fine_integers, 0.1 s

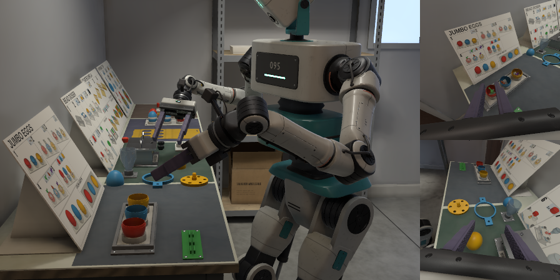R 341 -345 904, 58 50 -64, 69 -72 6, 80. L 632 224 987, 45 -69 -57, -84 -55 0, 25. Base. Camera 1081 1181 1325, -50 -83 -24, -86 51 1
34139,-34547,90441,-24215,-10148,-11693,8024,63171,22434,98669,21568,-11637,11240,2527,0,0,0

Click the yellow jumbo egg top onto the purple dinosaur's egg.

29458,-36190,88580,-24234,-9560,-11601,8024,63171,22429,98668,21587,-11639,11237,2528,1,2,2
